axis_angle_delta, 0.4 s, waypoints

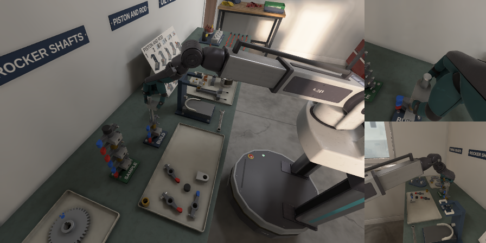R 768 330 216, 4 36 -93, 99 -11 0, 21, tips 14 16 122, 15 73 123, 7 32 70, -8 29 64, -17 31 57. Base. Camera 499 749 624, 22 -66 -72, -93 -36 4

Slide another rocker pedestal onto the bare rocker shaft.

position: -0.1 0.0 -6.8; gripper: 0.6; thumb: 0.2 1.7 -0.4; index: 0.2 -1.7 -0.3; middle: 0.0 0.0 0.1; ring: 0.0 0.0 0.0; little: 0.1 -0.1 0.1
base: 0.0 0.0 0.0
